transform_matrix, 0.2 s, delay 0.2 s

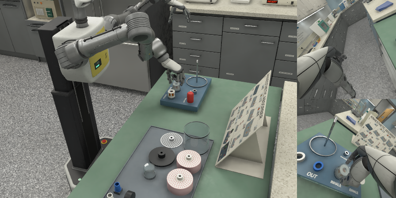R 538 74 93, 0 0 -100, 98 -20 0, 31, tips 13 18 134, 17 83 135, 7 47 80, -11 43 71. L 444 540 274, -1 -1 -100, -93 -36 1, 104, tips 9 10 133, 25 -112 135, 7 -113 135, -11 -113 131. Base. Camera 888 -1304 954, -29 77 -56, 95 31 -7
right matrix: 0.201 0.980 -0.004 0.538 0.980 -0.201 0.002 0.074 0.002 -0.005 -1.000 0.093; gripper: 0.031; thumb: 0.013 0.018 0.134; index: 0.017 0.083 0.135; middle: 0.007 0.047 0.080; ring: -0.011 0.043 0.071
left matrix: 0.361 -0.933 -0.005 0.444 -0.933 -0.361 -0.006 0.540 0.003 0.007 -1.000 0.274; gripper: 0.104; thumb: 0.009 0.010 0.133; index: 0.025 -0.112 0.135; middle: 0.007 -0.113 0.135; ring: -0.011 -0.113 0.131
base: 0.000 0.000 0.000

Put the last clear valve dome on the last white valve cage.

right matrix: 0.201 0.980 -0.006 0.538 0.980 -0.201 0.002 0.074 0.001 -0.006 -1.000 0.126; index: 0.016 0.083 0.136; middle: 0.006 0.047 0.080; ring: -0.011 0.044 0.071
left matrix: 0.361 -0.933 -0.005 0.443 -0.933 -0.361 -0.005 0.540 0.003 0.007 -1.000 0.275
